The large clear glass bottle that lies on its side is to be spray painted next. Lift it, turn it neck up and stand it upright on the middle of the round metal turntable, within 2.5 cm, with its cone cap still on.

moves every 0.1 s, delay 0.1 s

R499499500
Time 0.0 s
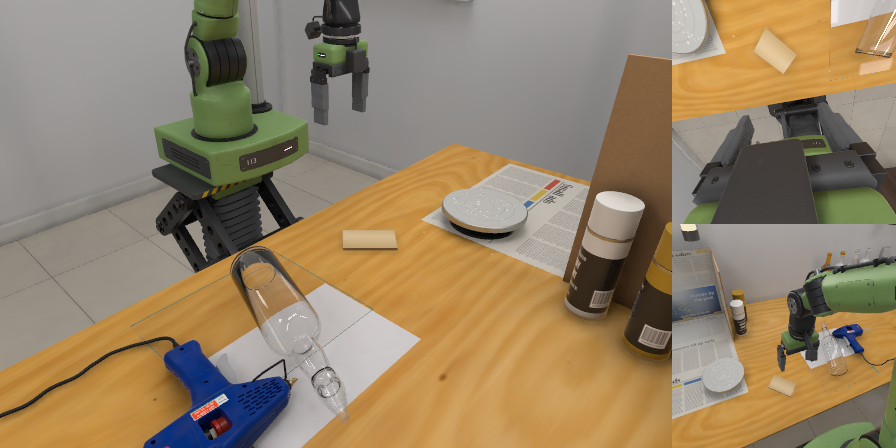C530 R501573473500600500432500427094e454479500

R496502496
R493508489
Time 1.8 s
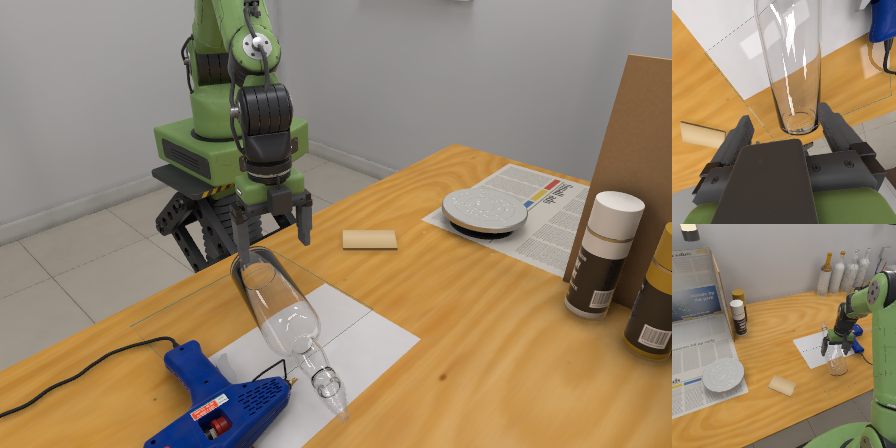C530 R472611412500600500412500453094e456507456

R492504485
R496501494499501500500
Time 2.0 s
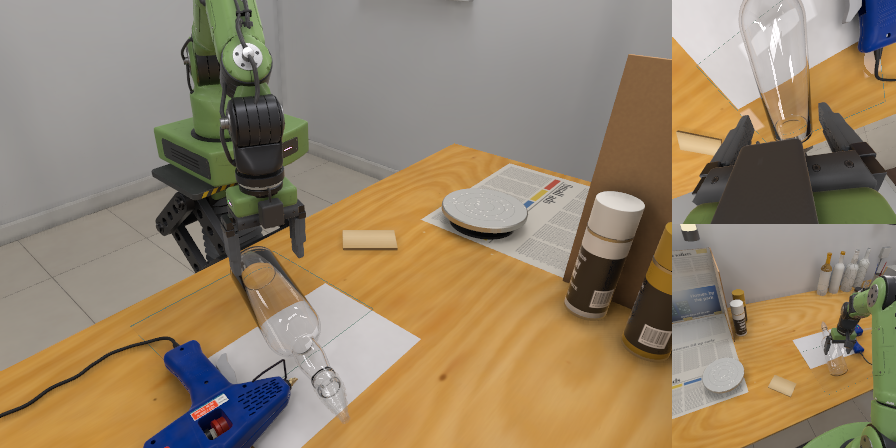C530 R470613408500600501411500454094e455510454

R499499500
R500498501
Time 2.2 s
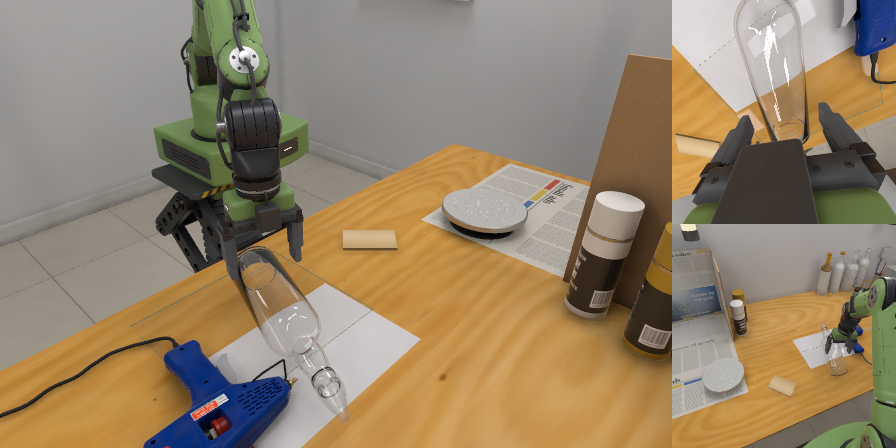C530 R470613408500600500411500454094e455510454

hold
hold
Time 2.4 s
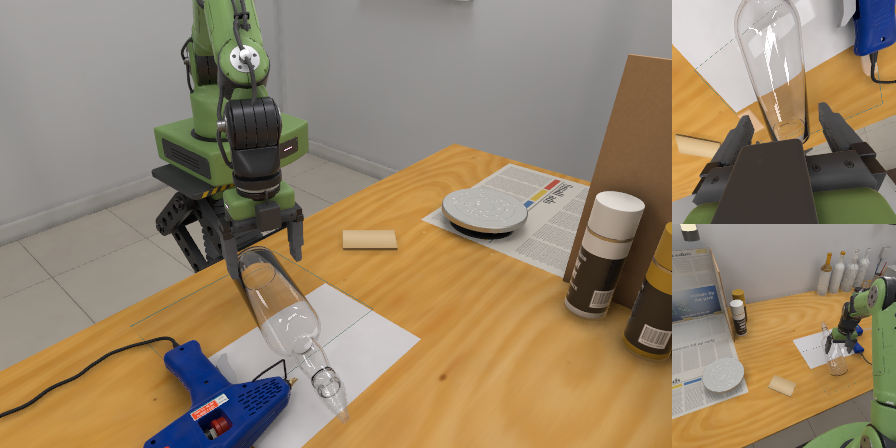C530 R470613408500600500411500454094e455510454

hold
R499498501
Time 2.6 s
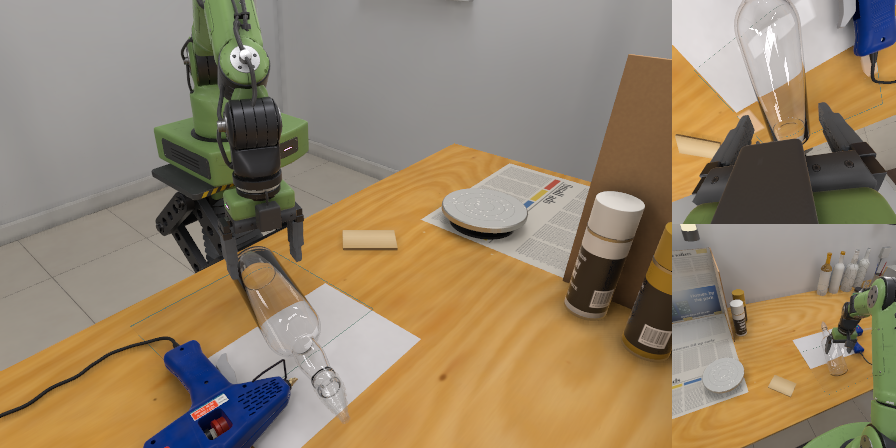C530 R470613408500600500411500454094e455510454

hold
hold
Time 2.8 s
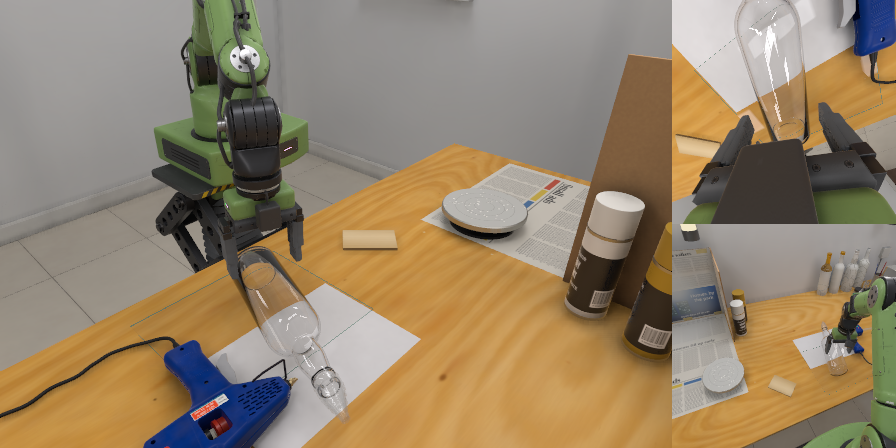C530 R470612408500600500411500454094e455510454

R500499500
R503504495
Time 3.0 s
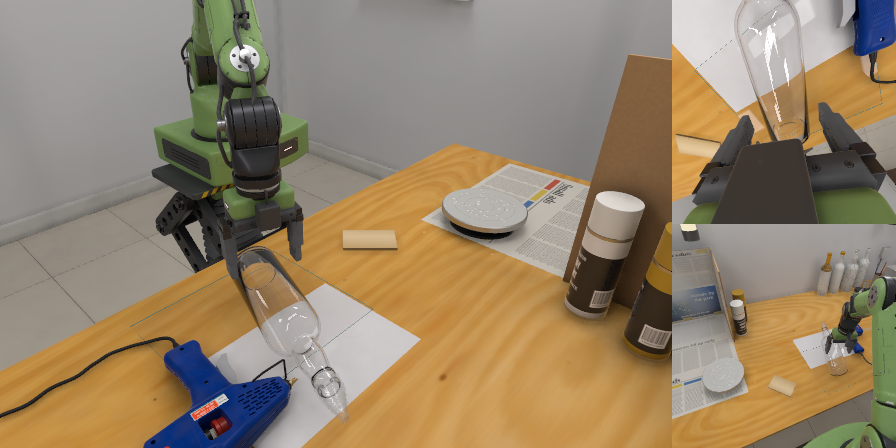C530 R470612408500600500411500454094e455510454

R506510489
R508516484
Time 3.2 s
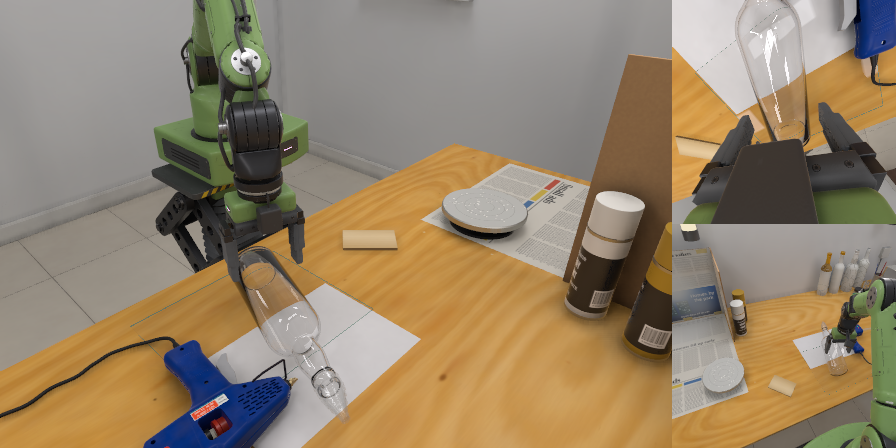C530 R472615405500600500411500454094e456513452

R508520482
R507522485
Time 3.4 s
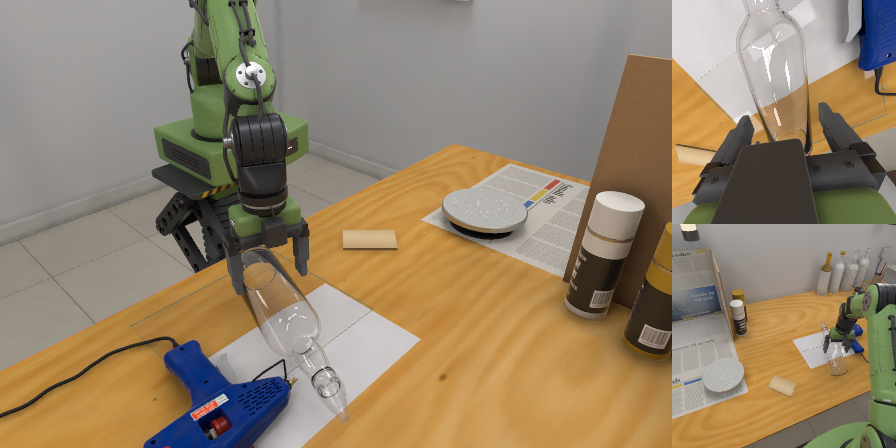C530 R474621400500600500411500454094e458519449

R505521490
R503517494
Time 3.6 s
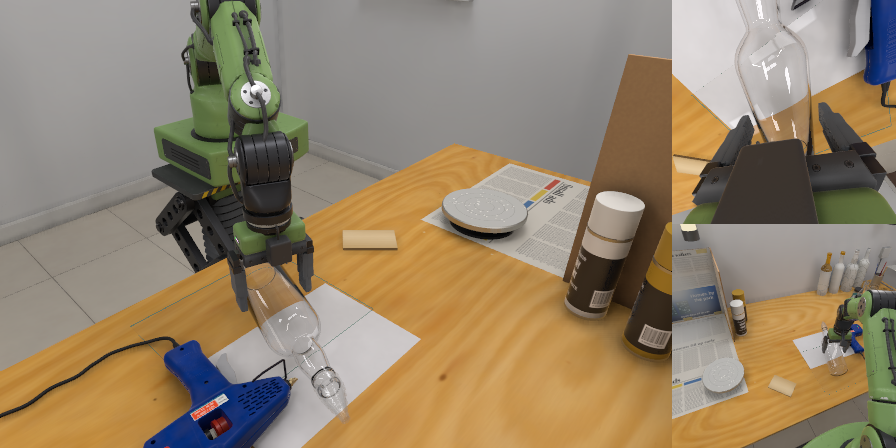C530 R475625399500600500411500454094e459524447

R502512497
R501506499
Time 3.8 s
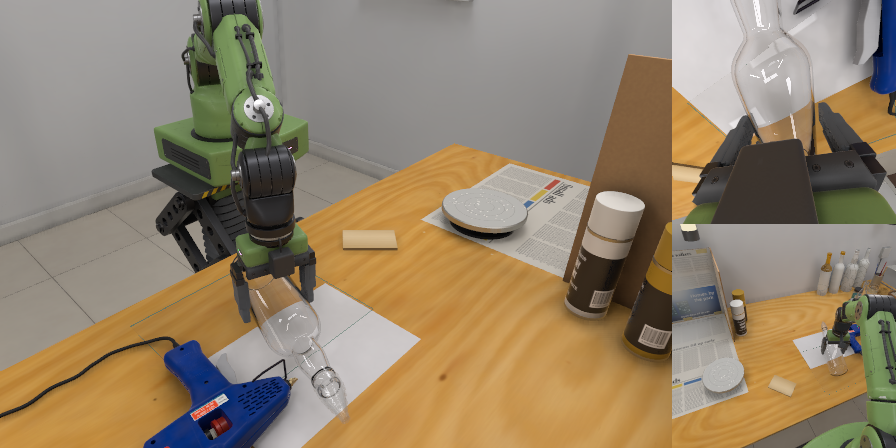C530 R476628398500600500411500454094e459527446

hold
hold
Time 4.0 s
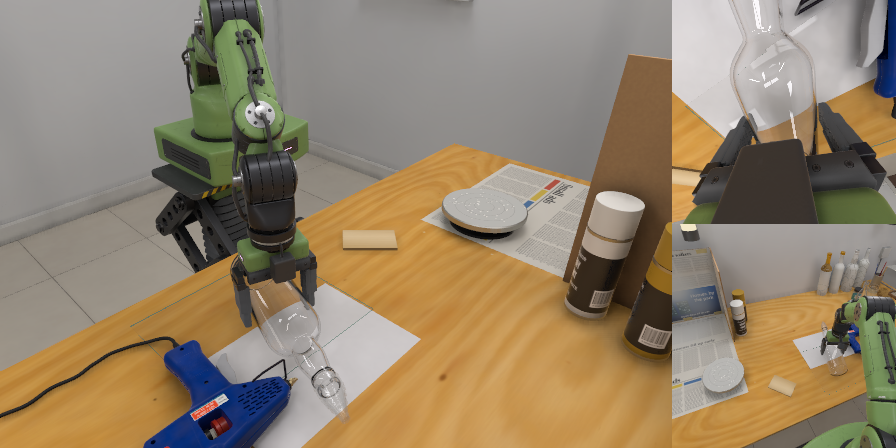C530 R476628398500600500411500454094e459527445

R499498501500500500460
R499498501500500500460
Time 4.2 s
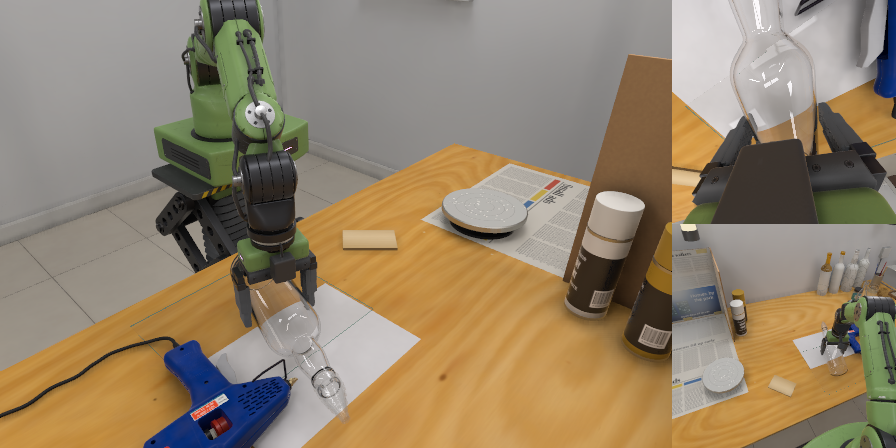C530 R476628398500600500411500454092e459527446

R499499501500500500460
R499499501500500499460
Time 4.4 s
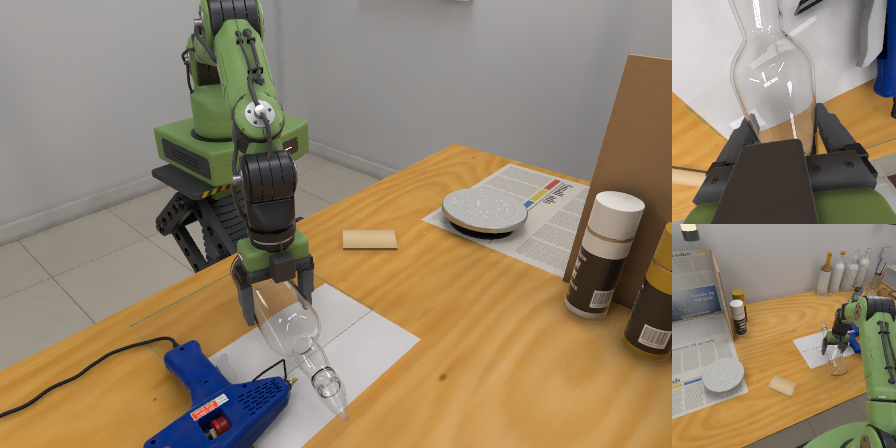C530 R476628398500600500411500454083e459527446

R499498501500500500490
R499492501500500500490
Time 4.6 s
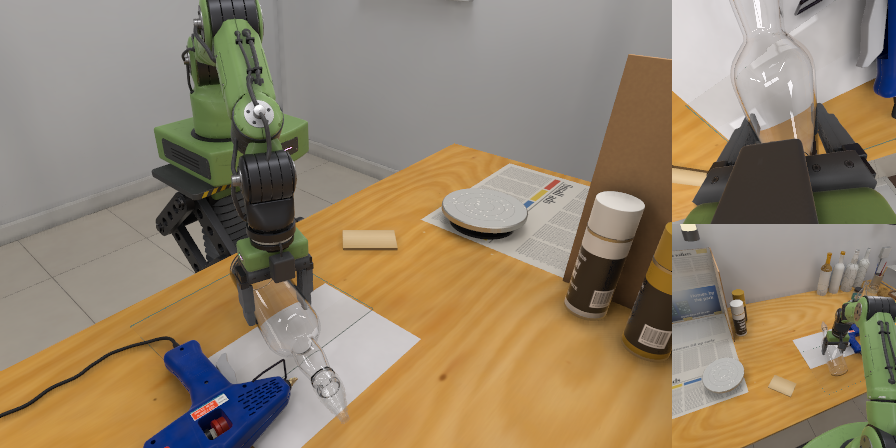C530 R476628398500600500411500454083e459527446

R499485501500500500490
R499475502498500499500
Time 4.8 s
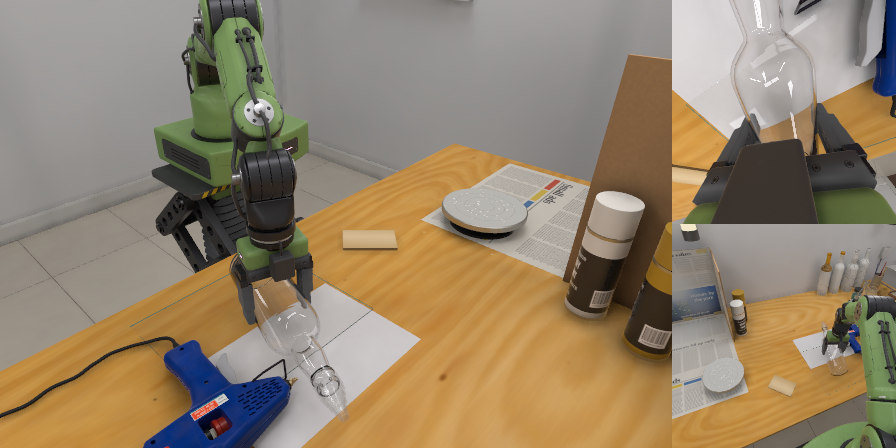C530 R475624398500600500411500454083e459526446

R499468503495500498500
R499466505492500496500
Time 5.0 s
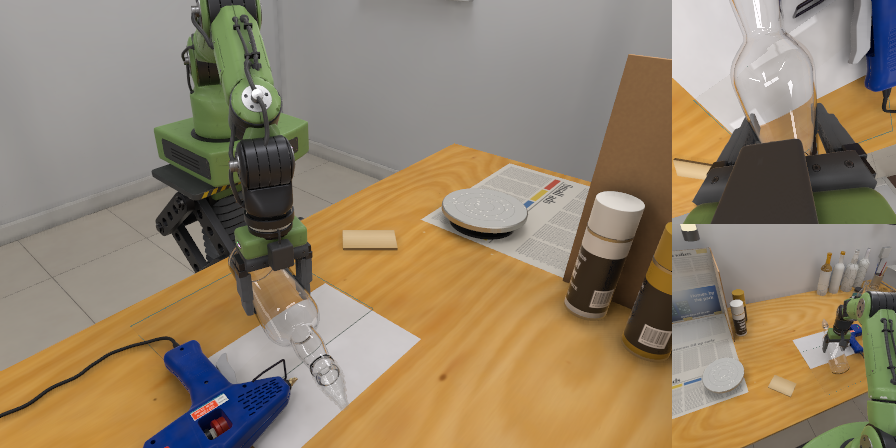C530 R475619398501600497411500454083e458519449

R498468506491500495500
R497473508493500496500
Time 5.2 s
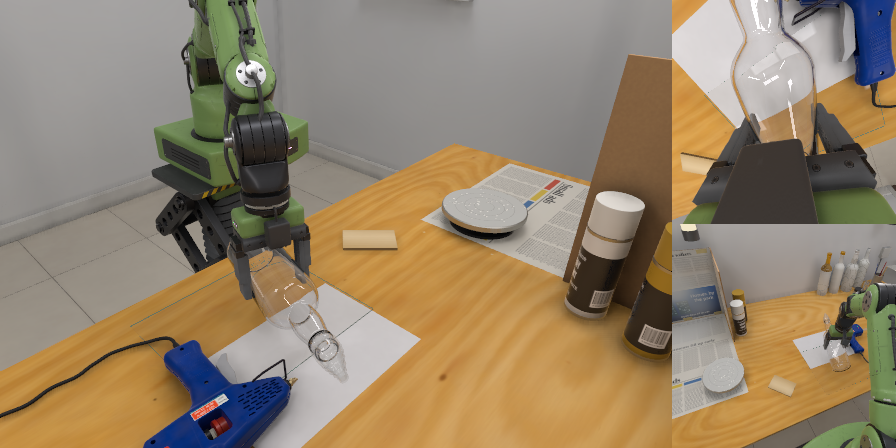C530 R475612400506599488411500454083e456512453

R498478508495500497500
R499486505
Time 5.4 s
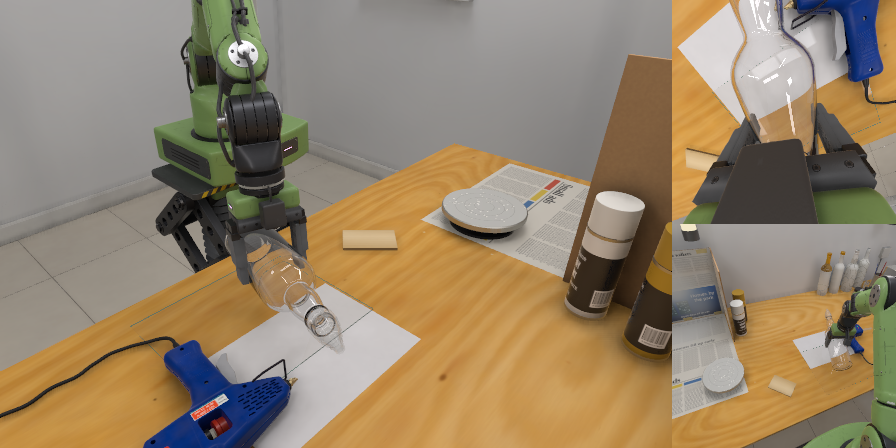C530 R474609401508599485411500454083e454507456

hold
hold
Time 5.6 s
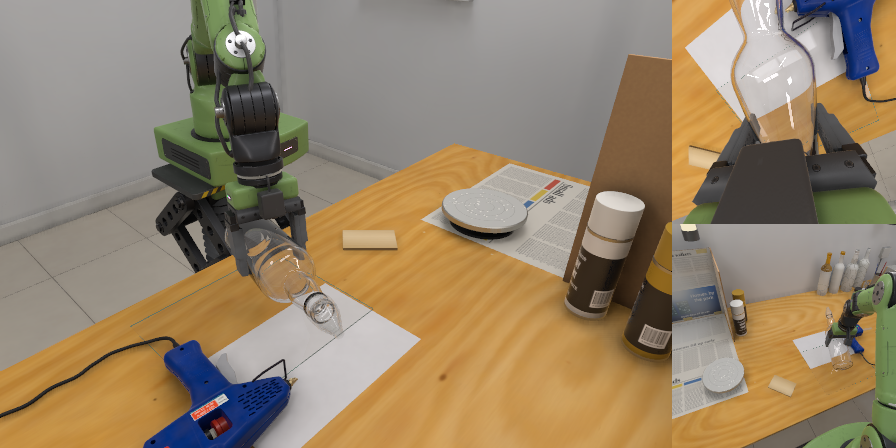C530 R474608401508599485411500454083e454506456

hold
R507492507499500499500
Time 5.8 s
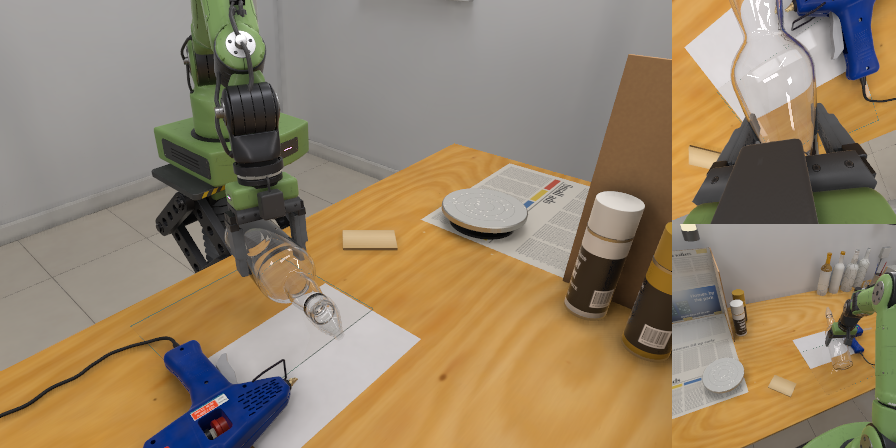C530 R475608402508599485411500455083e454506456

R515486513497499498500
R525482519494498496500
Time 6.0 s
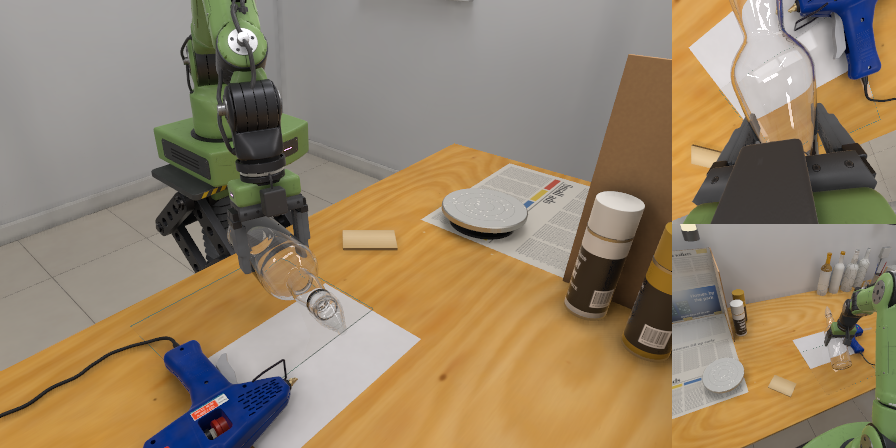C530 R479605405510598482411501454083e455503459

R530480523491498494500
R536479527488498492500
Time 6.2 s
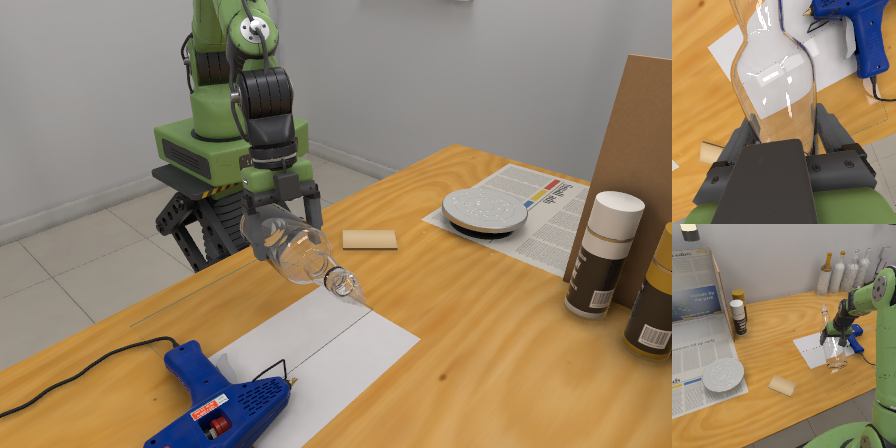C530 R484602408514596477412501453083e456499464

R539479529487498491500
R541479530487497491500
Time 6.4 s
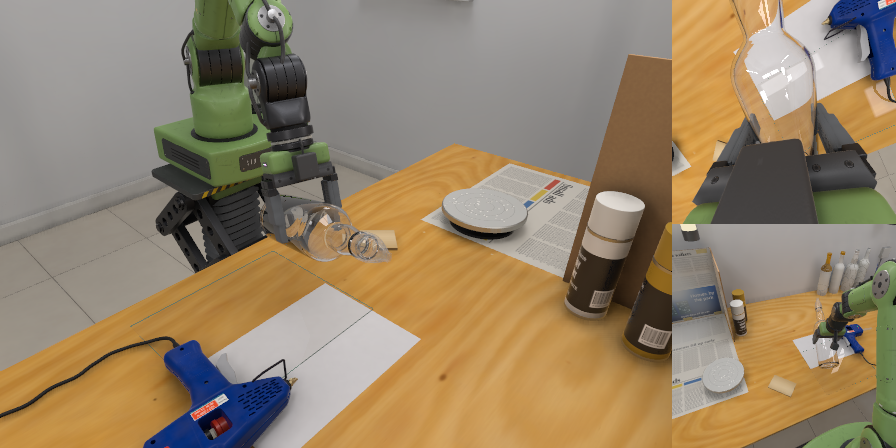C530 R495597416523591465413503451083e458494470

R543480530487497491500
R542482530487497491500
